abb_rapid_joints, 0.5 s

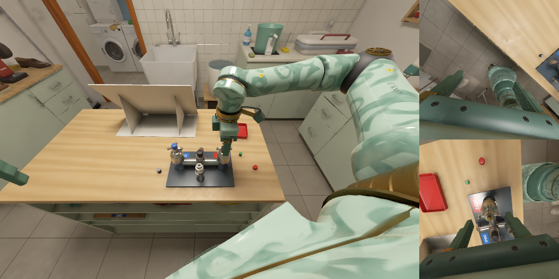R joints 104 55 -101 125 -121 101 -27, 388 -225 165, 0 0 -100, -90 43 0, 71. L joints 102 63 -77 114 150 -133 102, 413 303 281, 0 0 -100, 0 -100 0, 110. Torso joints 354. Base. Head -27 48. Camera 130 -36 539, 59 -30 -75, -45 -89 0
T_ROB_R: MoveAbsJ [103.8,55.4,-101.1,125.2,-120.6,100.6,-26.5], vmax, fine, tool0;
T_ROB_R: g_MoveTo 71.4;
T_ROB_L: MoveAbsJ [102.2,63.0,-77.3,114.3,149.6,-133.4,102.4], vmax, fine, tool0;
T_ROB_L: g_MoveTo 110.0;
Set_torso [354.2];
Set_base [0.0,0.0,0.0];
Set_head [-26.9,48.2];

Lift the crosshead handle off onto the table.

T_ROB_R: MoveAbsJ [101.3,55.3,-101.7,124.8,-122.4,98.8,-23.8], vmax, fine, tool0;
